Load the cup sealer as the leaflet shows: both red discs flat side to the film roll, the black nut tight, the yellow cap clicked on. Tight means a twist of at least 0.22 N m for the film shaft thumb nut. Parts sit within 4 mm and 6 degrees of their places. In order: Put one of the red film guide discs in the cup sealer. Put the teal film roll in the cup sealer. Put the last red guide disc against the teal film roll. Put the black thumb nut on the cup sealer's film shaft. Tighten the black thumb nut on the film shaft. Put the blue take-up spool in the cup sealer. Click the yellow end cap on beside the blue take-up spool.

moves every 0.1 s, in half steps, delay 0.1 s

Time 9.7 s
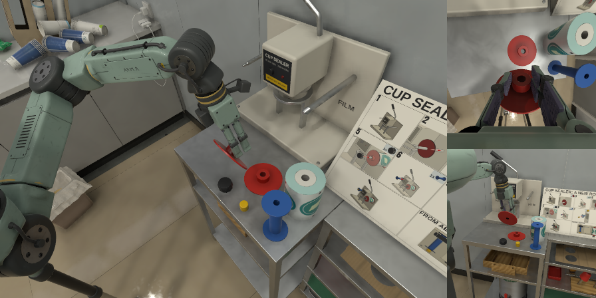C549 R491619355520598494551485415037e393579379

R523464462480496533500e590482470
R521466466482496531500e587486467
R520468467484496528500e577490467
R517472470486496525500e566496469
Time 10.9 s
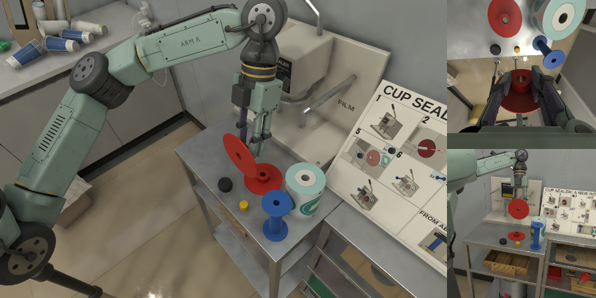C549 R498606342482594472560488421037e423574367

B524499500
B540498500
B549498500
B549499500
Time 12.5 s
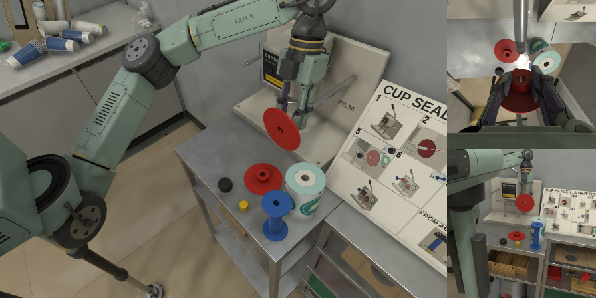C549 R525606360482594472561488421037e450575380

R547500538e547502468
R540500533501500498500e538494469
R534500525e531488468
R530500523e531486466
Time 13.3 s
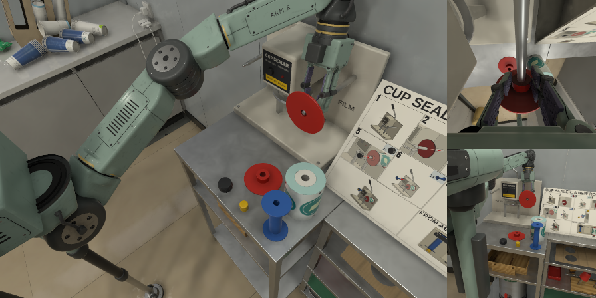C549 R539606371482594471560488421037e466572365

Re504496491
hold
hold
hold
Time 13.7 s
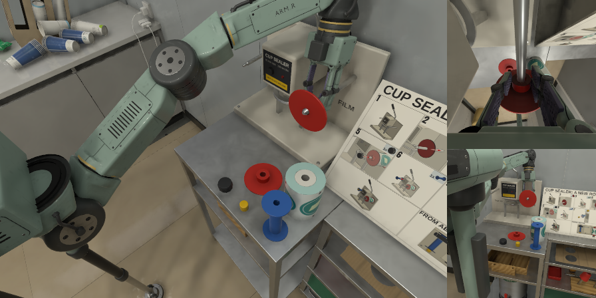C549 R540606371483594472560488421037e467572364

hold
R500500500500500500517
hold
hold
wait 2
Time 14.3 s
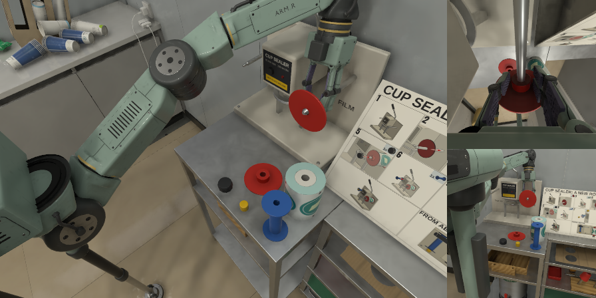C549 R540606371483594472560488421052e467572364

hold
hold
hold
R500496500506498492500
R498492499511498486500
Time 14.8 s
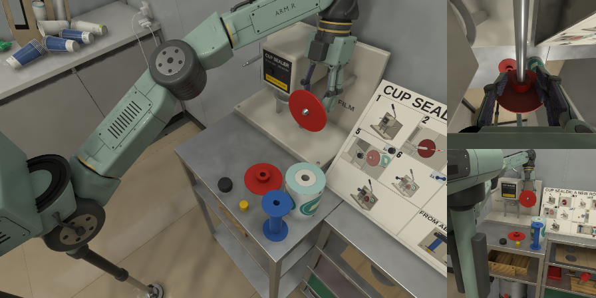C549 R540606371483595472560488421054e465571365

R496486499517496478500e433470543
R497482500520496473500e426474545
R496478502522496471500e426476539
R496472502522496471500e430478533
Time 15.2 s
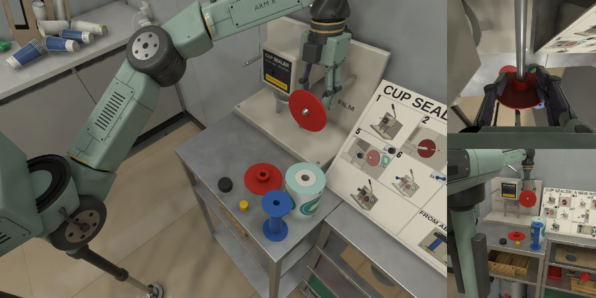C549 R539604371497599483560488421054e454566372

R498468503523496470500e436484529
R499466504522496471500e444490525
R496464502522494471500e445494524
R493464500522494471500e448498523
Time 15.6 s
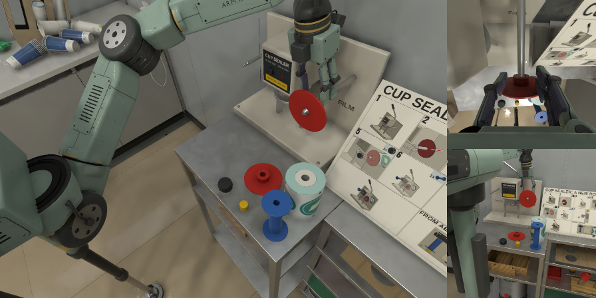C549 R539596372521598502560488421054e438562379

R488464496523496470500e445502524
R482468491522496471472e448508523
R465482476519496474500e448520529
R448498459517498478500e451536536
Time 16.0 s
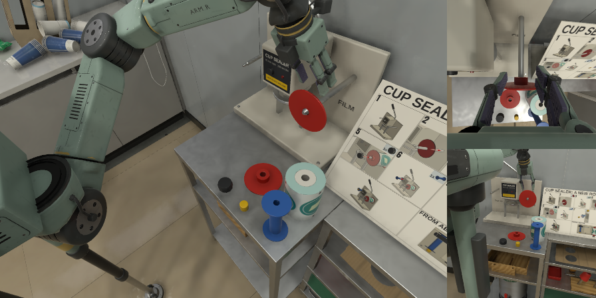C549 R536590371540590517561488421054e429562383

R438522449512498484500e467560540
R440544450508498489500e481564536
R465570464
R493584482
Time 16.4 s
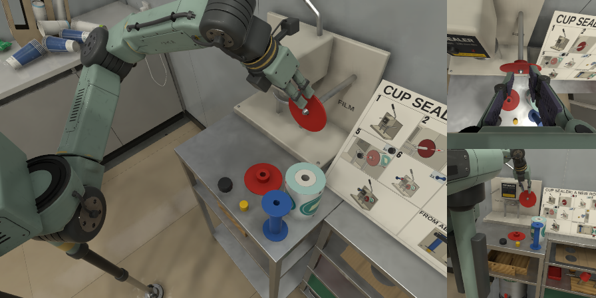C549 R524593361552581527560487421026e421573391

R516576499
R527554510
R536526525500500500500
R546508535e520504497
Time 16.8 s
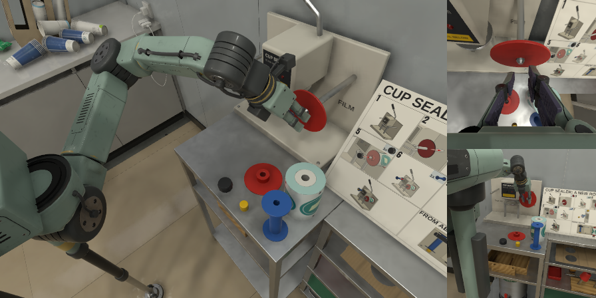C549 R527609361551581527560488421026e423581394

R560500547e528502493
R569498554e539506492
R576500559e544510491
R576500559e547508488
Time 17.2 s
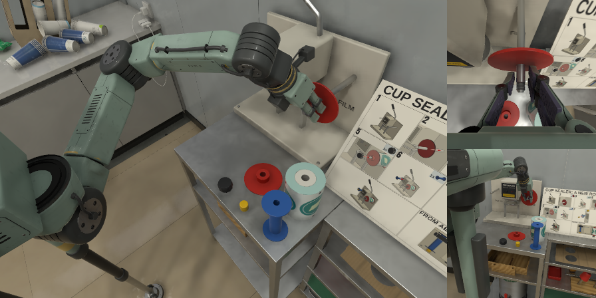C549 R538609369551581527561488421026e428582392

R572500557e545510486
R564500551e544506485
R551498538e534506488
R535498526
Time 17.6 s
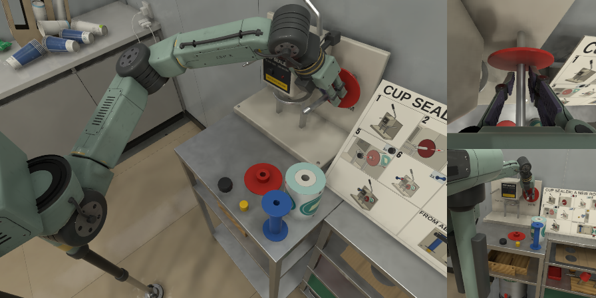C549 R553609381551582527561488421026e438583389

R524498518
R518500516
R511500508
hold
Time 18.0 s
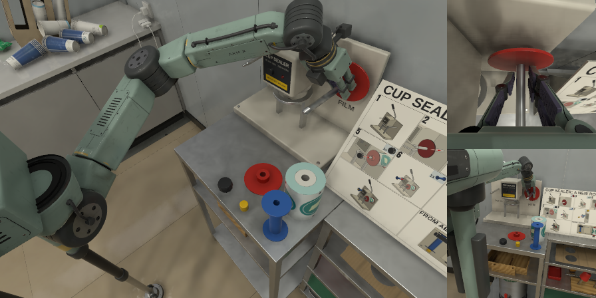C549 R560609386551581527560488421026e443585388

hold
R483482490
R466460479
R458440476
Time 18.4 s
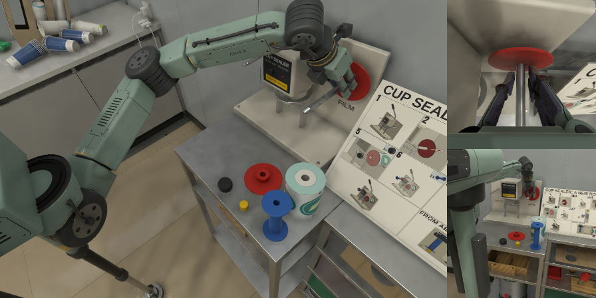C549 R557607385552581527560488421026e441583388

R462434481e478462496
R471444486e482464494
R480460490
R491482496
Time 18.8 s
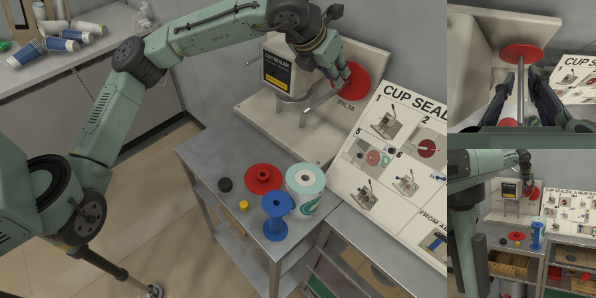C549 R550594381552581527560488421026e437576387

hold
R500500500
hold
hold
hold
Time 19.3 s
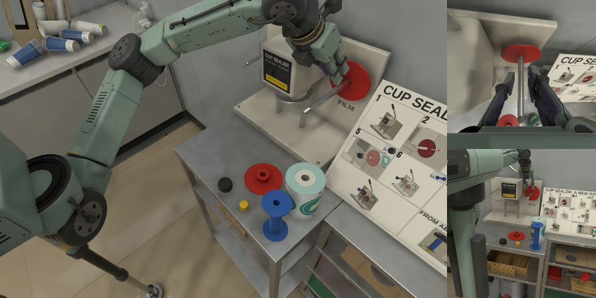C549 R549593381552581527560488421026e437576387

B495499500
B484497500
B468493500
B454491500
B449489500
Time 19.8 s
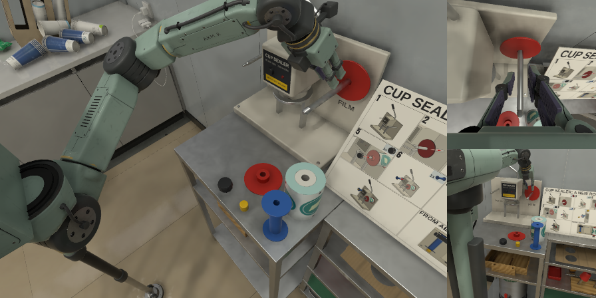C549 R543593374552581527560488421026e429576379

B450490500
B458491500
B472494500
hold
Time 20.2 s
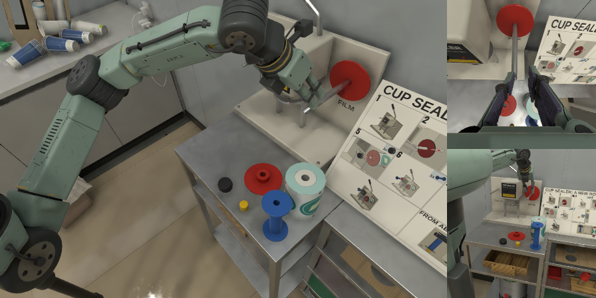C549 R529592359552581527560488421026e416576365

hold
hold
hold
hold
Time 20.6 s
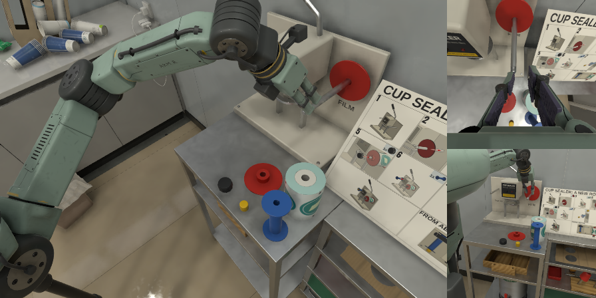C549 R529593359552581527560488421026e416576365

hold
hold
hold
R500502497499500502540
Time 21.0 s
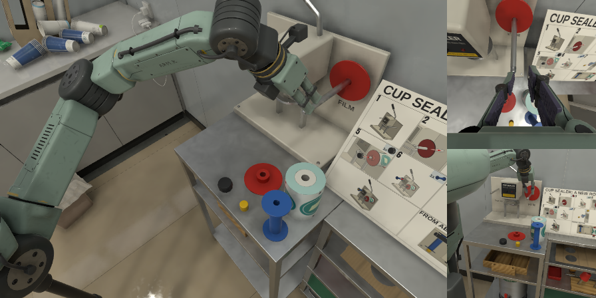C549 R529593358552581527560488421026e416576365

R500512490495494506540
R500526480490488510540
R500538470485482516540
R500546463482480521540
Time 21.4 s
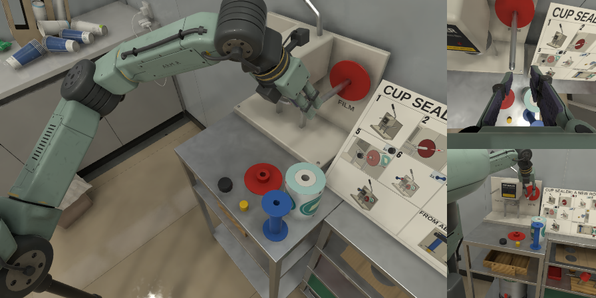C549 R529596355546585526566487426041e421576363

R500548460480478523540
R500550460480478523540
R500550460480478523540e545508476
R498548459480478523540
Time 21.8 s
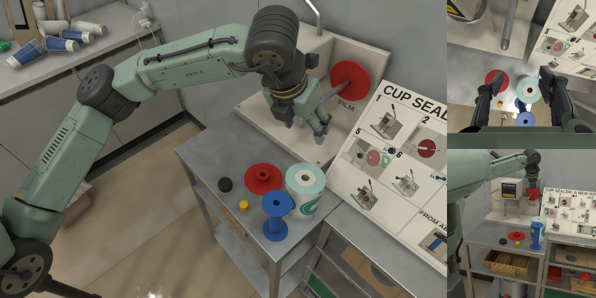C549 R529607347527594518578489439077e431578358

R500548457480478523500
R501550458480478523500
R500544463483480520500
R498536469485484516500
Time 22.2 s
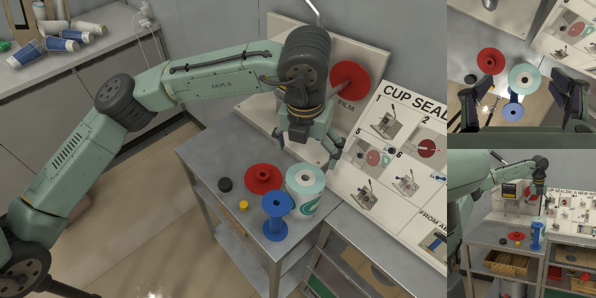C549 R529617338509599507589496454111e440583353

R498524479489488512500
R500516487491492508500
R502508491496496505500
R501504496
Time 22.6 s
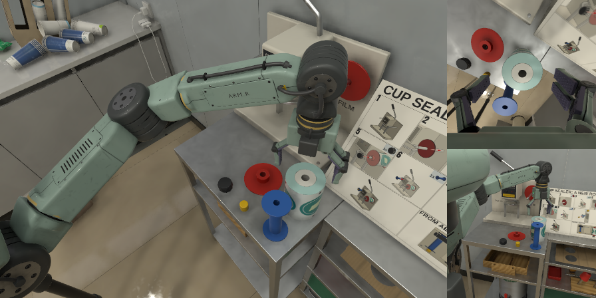C549 R529622334501600500592500461112e443586352

hold
hold
R500502500
hold
